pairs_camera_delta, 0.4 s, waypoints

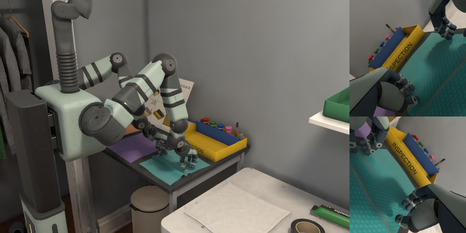R 51 213 1405, -4 91 42, 63 -31 71, 19, tips 12 24 104, 17 55 105, 3 55 105, -10 56 102. L -53 168 1514, 6 94 34, -83 23 -51, 11, tips 13 -27 104, 17 -51 106, 3 -51 105, -10 -51 102. Base. Camera 757, 0 -93 -38

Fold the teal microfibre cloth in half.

R: position x=-2 y=+1 z=-2 rotation rx=+1.9 ry=+3.4 rz=+4.1 grip=+11 thumb thumb_x=+0 thumb_y=-7 thumb_z=+0 index index_x=+0 index_y=+7 index_z=+0 middle middle_x=+0 middle_y=+7 middle_z=+0 ring ring_x=+0 ring_y=+7 ring_z=+0 | L: position x=+1 y=+0 z=-1 rotation rx=-2.8 ry=-3.4 rz=-3.9 grip=+10 thumb thumb_x=+0 thumb_y=+6 thumb_z=+0 index index_x=+0 index_y=-6 index_z=+0 middle middle_x=+0 middle_y=-6 middle_z=+0 ring ring_x=+0 ring_y=-6 ring_z=+0 | base forward=+0 left=+0 turn_left=+0.0
